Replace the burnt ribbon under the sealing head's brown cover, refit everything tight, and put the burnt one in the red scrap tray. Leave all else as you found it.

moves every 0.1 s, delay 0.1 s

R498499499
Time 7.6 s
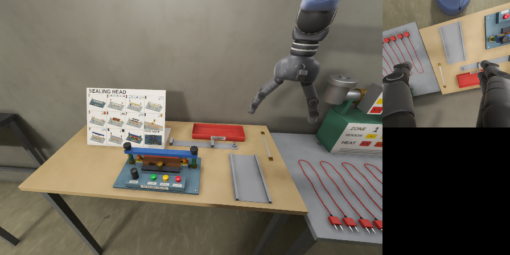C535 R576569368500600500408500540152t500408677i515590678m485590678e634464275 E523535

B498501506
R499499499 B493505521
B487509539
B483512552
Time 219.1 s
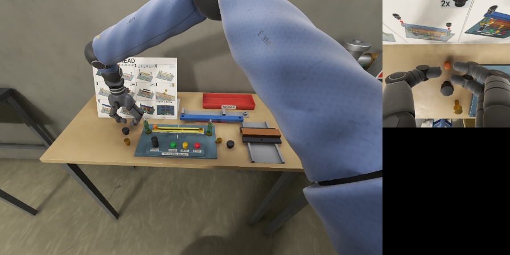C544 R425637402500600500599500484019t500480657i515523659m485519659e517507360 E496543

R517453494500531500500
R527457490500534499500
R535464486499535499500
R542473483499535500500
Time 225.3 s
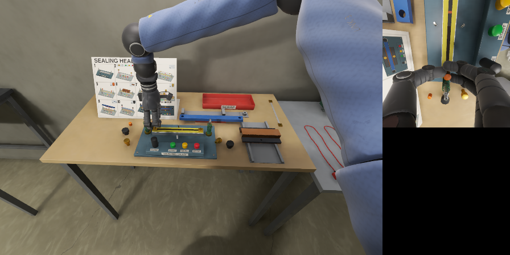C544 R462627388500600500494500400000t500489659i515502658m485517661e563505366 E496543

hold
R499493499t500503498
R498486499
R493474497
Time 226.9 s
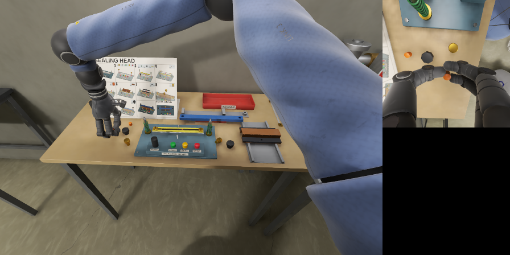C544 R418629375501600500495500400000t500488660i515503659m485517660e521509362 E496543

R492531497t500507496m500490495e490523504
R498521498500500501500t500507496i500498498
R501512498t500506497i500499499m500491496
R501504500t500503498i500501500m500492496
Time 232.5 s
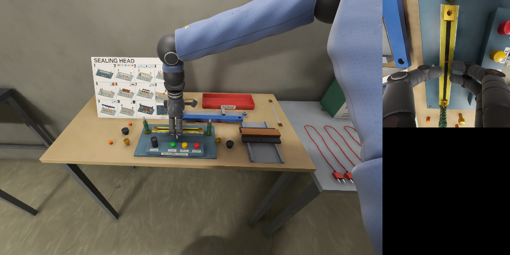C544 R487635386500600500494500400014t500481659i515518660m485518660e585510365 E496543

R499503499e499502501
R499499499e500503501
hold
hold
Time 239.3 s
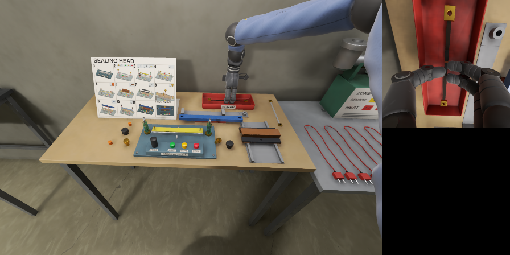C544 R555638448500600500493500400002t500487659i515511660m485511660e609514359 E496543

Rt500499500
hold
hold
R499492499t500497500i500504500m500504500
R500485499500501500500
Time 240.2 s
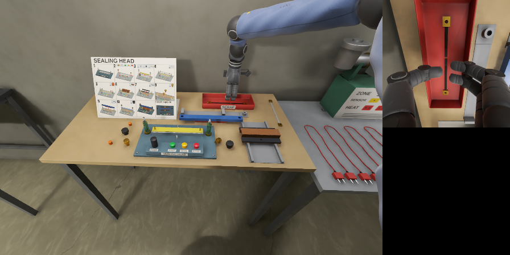C544 R557631448500600500486500401014t500481658i515517660m485518660e611511357 E496543

R544500483499530500500e536509485
R549502481499533500500e539510482
R551503481500535500500e541512480
R551503480500536500500
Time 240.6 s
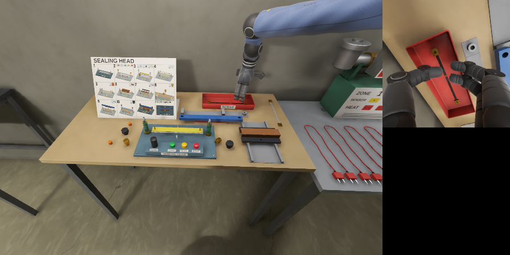C544 R574630442500600500448500415014t500481658i515518660m485518660e626513350 E496543

R551503480500536500500
R551503480499537500500
R552504480499536499500
R550504481499535499500e531513477
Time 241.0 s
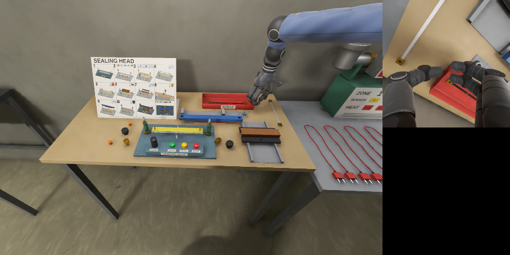C544 R596632434499600500412500453014t500481658i515518660m485518660e644518339 E496543

R545508483500532500500e526512480
R536513486500528500500
R522516491500521499500
R509513496500515499500
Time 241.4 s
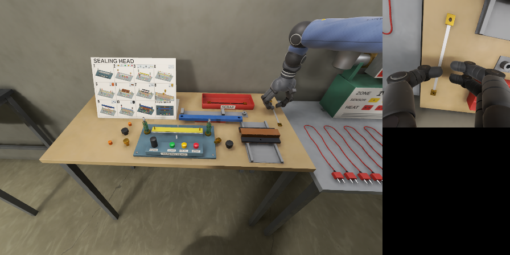C544 R615637427499600500400499499014t500481658i515518660m485518660e656524330 E496543

R501506499500508500500
R499501498
hold
hold
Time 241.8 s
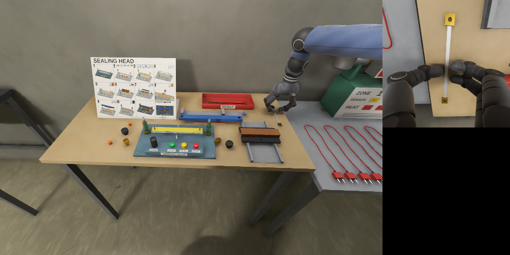C544 R617641426500600500401500513014t500481658i515518660m485518660e658527329 E496543

hold
R499499500
R499500501
R498500503
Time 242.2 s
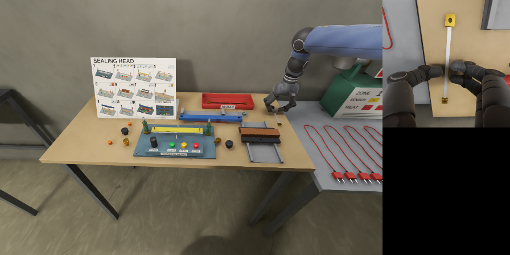C544 R617641426500600500401500512014t500481658i515518660m485518660e658527329 E496543

R498501502
R499503501
R499504499
R499504499
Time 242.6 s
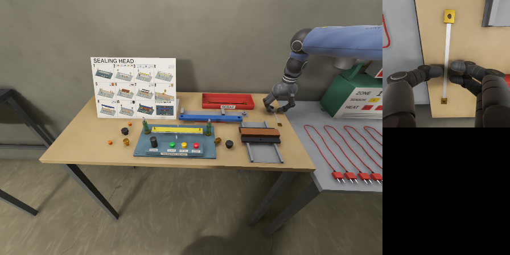C544 R617642427500600500401500512014t500481658i515518660m485518660e657527330 E496543

R499503499
R499503499
R499502499
R499502499
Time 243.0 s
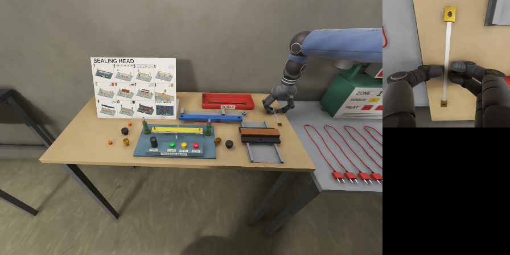C544 R617644427500600500401500512014t500481658i515518660m485518660e657528330 E496543

R499498499
hold
hold
hold
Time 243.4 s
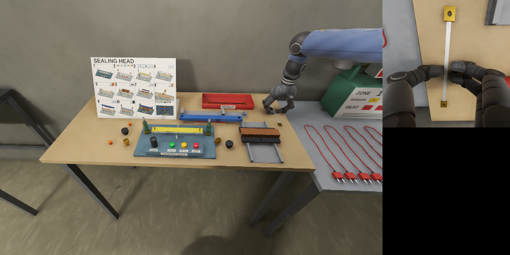C544 R617644427500600500401500512014t500481658i515517660m485517660e657529330 E496543

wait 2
Rt500506500i500495500m500495500
R500499499
Ri500495500m500495500
R499500499t500504500i500495500m500495500
Ri500495500m500495500
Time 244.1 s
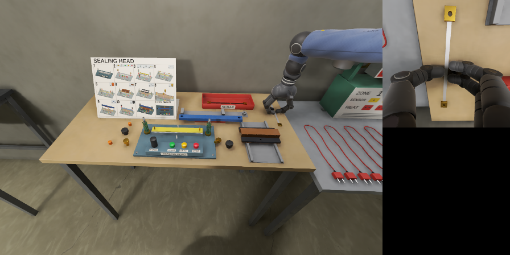C544 R617644427500600500401500512004t500486658i515513660m485513660e657529330 E496543

R499499499t500503500i500495500m500495500
Rt500500499i500500499m500500499
Rt500502498i500499498m500499498
Rt500503497i500498498m500498498
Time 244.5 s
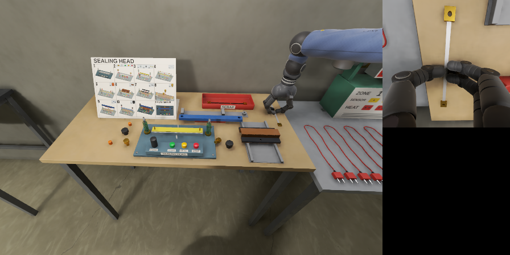C544 R617644428500600500401500512001t500487659i515511661m485511661e657529331 E496543

hold
Ri500497499m500497499
hold
hold
R499495499
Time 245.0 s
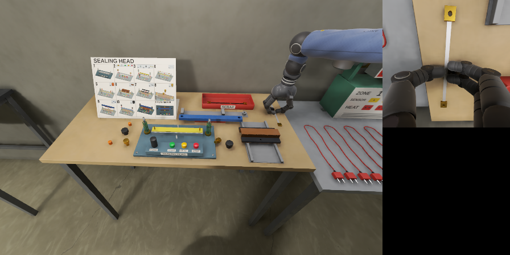C544 R617645427500600500401500512001t500487658i515511660m485511660e657529331 E496543

R499490498500499500500
R494484497500496500500
R487480495500493499500
R472478491500490499500
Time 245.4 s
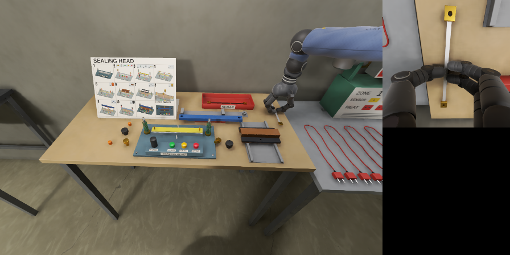C544 R616642427499600500401499510001t500487658i515511660m485511660e657527330 E496543

R458479486500487500500e492490505
R451481483500485500500e489488507
R449482483500484500500e487488509
R448483483499483500500e484487511
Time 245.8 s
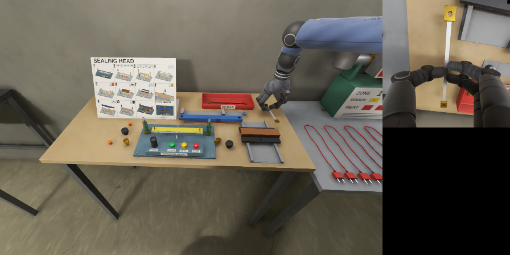C544 R601634422500600500400500492001t500487658i515511660m485511660e655522331 E496543

R448484483499483500500e479476511
R449483482499483501500e478475510
R448482482500483501500e479481510
R449483482500484501500e479487512
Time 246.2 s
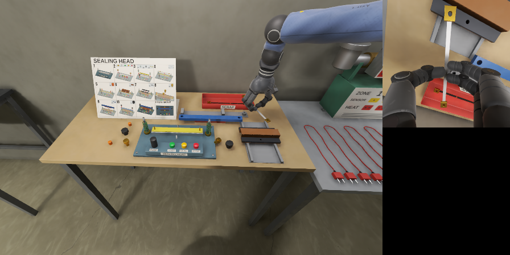C544 R580627416501600500405501468001t500487658i515511660m485511660e647513335 E496543

R449483483499484500500e478488513
R448483483499484500500e476488514
R447484483500483501500e475488513
R448483483500483501500
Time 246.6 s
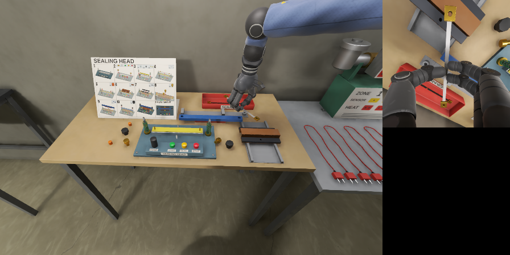C544 R559621409501600500416501446001t500487658i515511660m485511660e637506340 E496543

R449483482499483500500
R449483483499483500500
R449483483500484501500e469487511
R448484483500484501500e468486510
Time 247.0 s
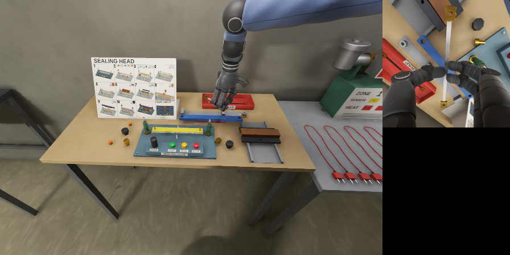C544 R537614402501600500432501427001t500487658i515511660m485511660e625500346 E496543

R448485482500483500500e466487511
R448488482500483500500e464491513
R447492482499484501500e463493513
R447499482499484501500e462498514
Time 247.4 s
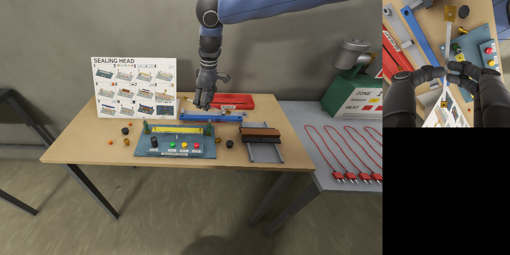C544 R516609395501600501451501413001t500487658i515511660m485511660e610493350 E496543

R448506483500483501500e460501514
R453519484500483500500
R460529486500484500500
R472537490500486501500
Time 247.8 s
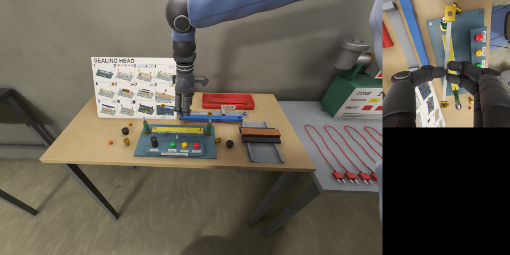C544 R495612388501600500474500403001t500487658i515511660m485511660e592492356 E496543

R484539494500488501500e485523514
R494530497500491501500e493517509
R497519498500494501500
R499508498501497501500
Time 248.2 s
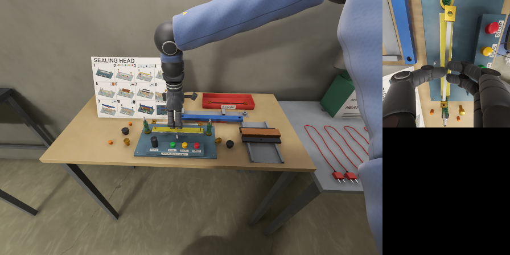C544 R487627386501600499492499400001t500487658i515511660m485511660e584500361 E496543

R500502499
hold
hold
hold
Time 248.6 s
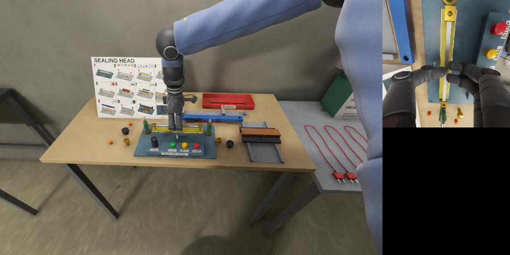C544 R486629386500600500494500400001t500487658i515511660m485511660e584501362 E496543

hold
R501500500
R501502500500499500500
R501504500
R499505499
R499504499
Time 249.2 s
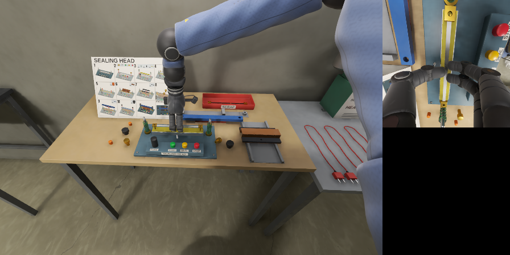C544 R487631386500600500495500400001t500487658i515511660m485511660e584502362 E496543

R499504499
R499504499t500503499i500496498m500496498
R499505499
R499505499
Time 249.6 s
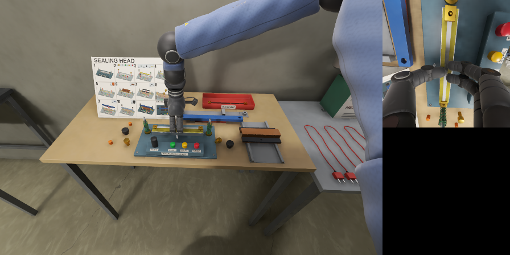C544 R487633386500600500495500400001t500487658i515511660m485511660e584504363 E496543

R499505499
R499504499
R499502499
R499499499
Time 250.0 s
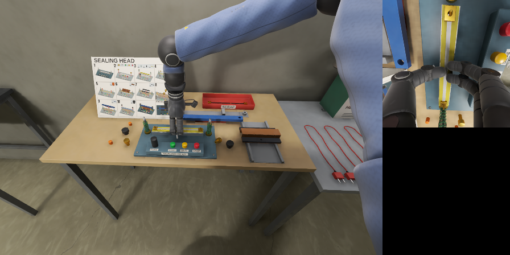C544 R487635386500600500495500400001t500487658i515511660m485511660e584505364 E496543

hold
hold
hold
hold
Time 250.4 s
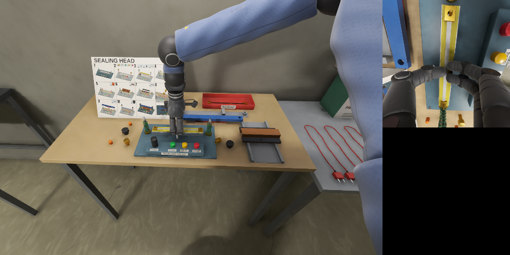C544 R487635386500600500495500400001t500487658i515511660m485511660e584505364 E496543

hold
Rt500502499i500498499m500498499
Rt500501500i500499500m500499500
R499498499t500499500i500501500m500501500
Rt500497500i500503500m500503500
Rt500496500i500504500m500504500
Rt500491500i500510500m500510500
hold
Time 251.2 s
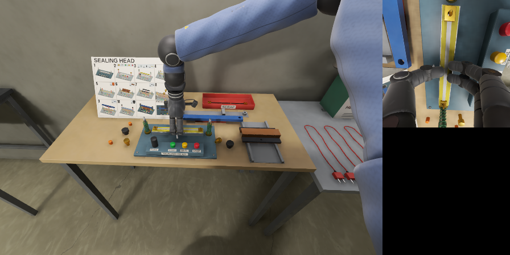C544 R487635386500600500495500400006t500485659i515513660m485513660e584505364 E496543

hold
hold
hold
hold
R499498499
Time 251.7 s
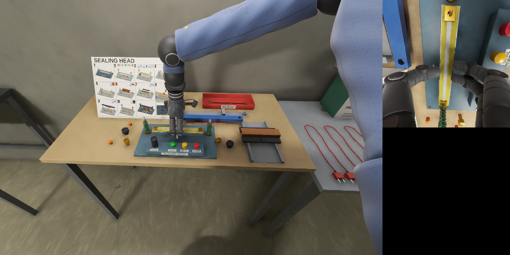C544 R487635386500600500495500400022t500477658i515521660m485521660e584505364 E496543

R499496499
R499491499
R499484499500499500500
R496472498500497500500
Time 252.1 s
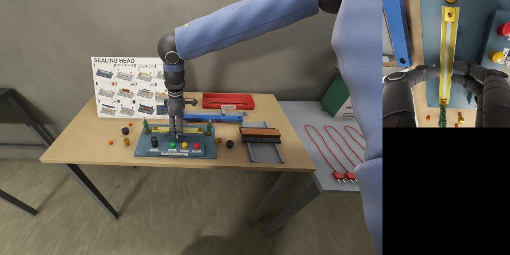C544 R487633386500600500495500400022t500477658i515521660m485521660e584504363 E496543

R490463497500495499500
R477460496500493499500e481476493
R464466493500492500500e470479495
R455475492500492500500
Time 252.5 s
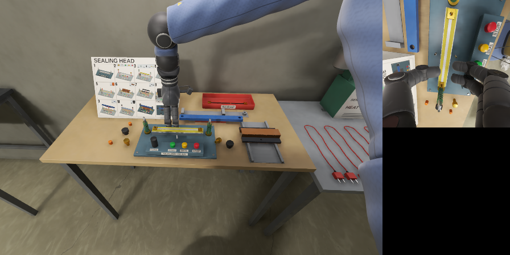C544 R480618385500600500504500400022t500477658i515521660m485521660e581496360 E496543

R450485491500492500500
R448493491500493500500
R447499490500492500500e451501502
R447502490500492500500e450502501
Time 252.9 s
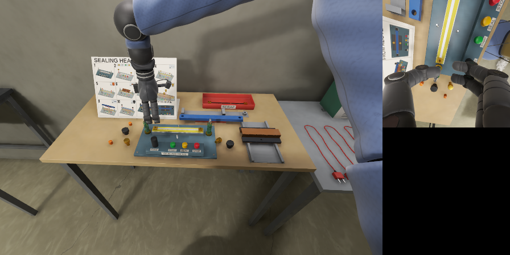C544 R460613382500600500515500401022t500477658i515521660m485521660e564492360 E496543

R447504490500492500500e450505500
R448506490500492500500e451508499
R448508490501492501500e452510498
R449511490501492501500e453512497
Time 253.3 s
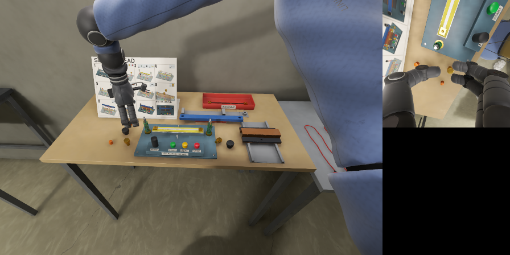C544 R438615378501600499526499404022t500477658i515521660m485521660e542493360 E496543

R451517491501492501500e453515497
R455525492500492501500
R462531493500493501500
R472535494501493501500
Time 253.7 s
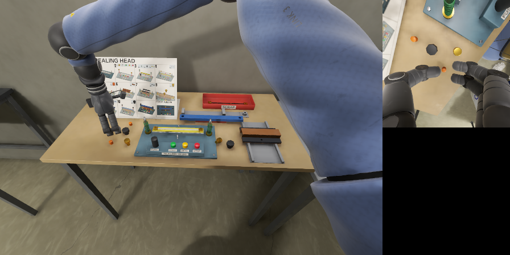C544 R419624375500600499538499407022t500477658i515521660m485521660e522499358 E496543

R483534496501494501500
R493525498501496500500
R499515499501497500500
hold
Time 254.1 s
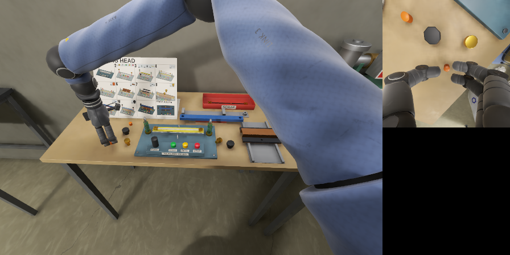C544 R412637374501600500544500410022t500477658i515521660m485521660e512508358 E496543

R501501498500500501500
hold
hold
hold
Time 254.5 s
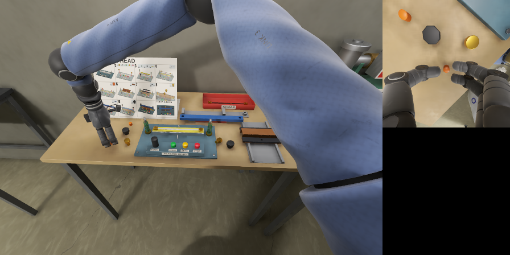C544 R412638374500600500545500411022t500477658i515521660m485521660e513509359 E496543

hold
hold
hold
R501499500
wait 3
R500505500
R501511501
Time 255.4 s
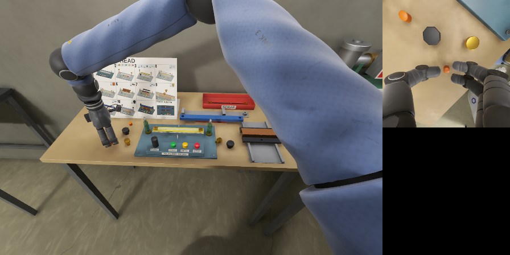C544 R413638374500600500545500411022t500477658i515521660m485521660e513509359 E496543

R501514501
R501513501
R500508499
hold
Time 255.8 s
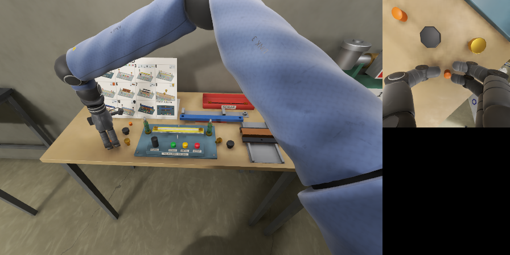C544 R413644375500600500545500411022t500477658i515521660m485521660e512513360 E496543

hold
hold
R500499499
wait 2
R499499499t500506500i500495500m500495500
R498499498
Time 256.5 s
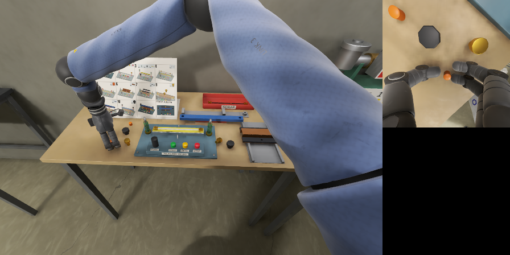C544 R413644375500600500545500411022t500477658i515521660m485521660e512513360 E496543

hold
Rt500503500i500495500m500495500
Rt500503500m500495500
Rt500498500i500495500m500501500
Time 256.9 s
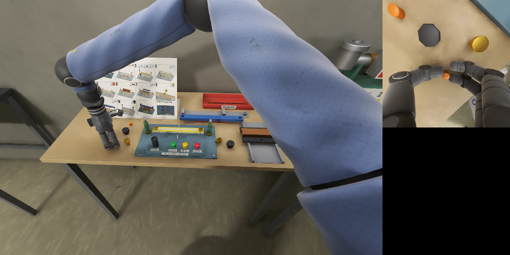C544 R412644374500600500545500411010t500483658i515515660m485516660e512513360 E496543

Ri500495500m500501500
Ri500495500
Ri500495500
Rt500502500i500500499m500498500
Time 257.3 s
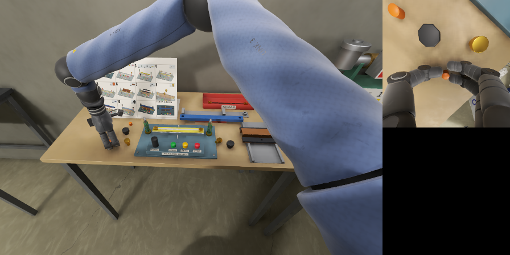C544 R412644374500600500545500411009t500481658i515509660m485516660e512513360 E496543

Rt500506498i500499498m500496498
Rt500508497i500497498m500494498
R500498499i500496498m500494497
R500493499500501500500t500506497m500493497e499495498
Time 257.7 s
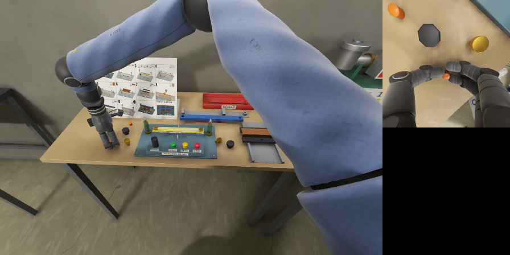C544 R413644374500600500545500411004t500485658i515507658m485515660e512513360 E496543

R502485500500502500500i500498499
R508473501500504500500t500506497m500492497
R517464504500507500500i500499500
R530461508500509500500i500499500
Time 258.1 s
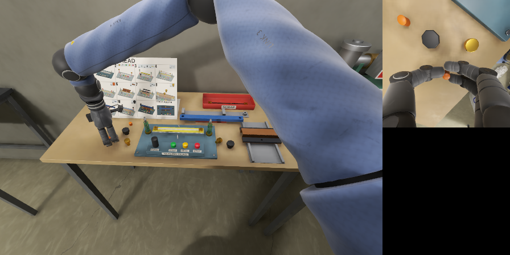C544 R415637375500600500541500409002t500485658i515505657m485515660e514509359 E496543

R538463510500510500500
R543466511500510500500
R544468511499510499500e543481501
R545468511499511499500e543481499
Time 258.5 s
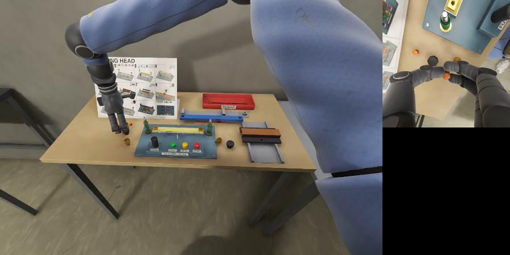C544 R431622379499600501527501404002t500485658i515504657m485515660e531500361 E496543

R545470511500511499500e543484498
R546477512500510499500e544489499
R546488512499510499500e542496501
R540506510499509499500e534506505
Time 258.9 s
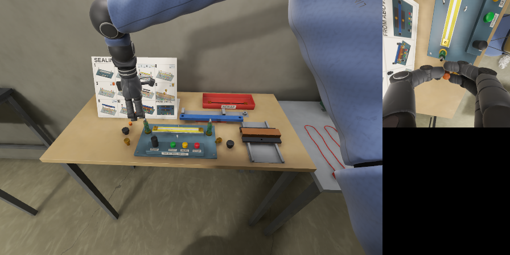C544 R450611385499600500512501401002t500485658i515504657m485515660e550492360 E496543

R531523508500509499500e525516508
R519536504500508499500e513524511
R509540502500508499500
R503532500500506500500
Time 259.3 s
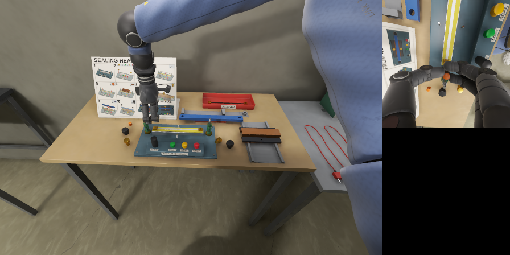C544 R462622388500600500500500400002t500485658i515504657m485515660e561497363 E496543

R500520498500504500500
R500507498t500506497i500499500m500491496
hold
hold
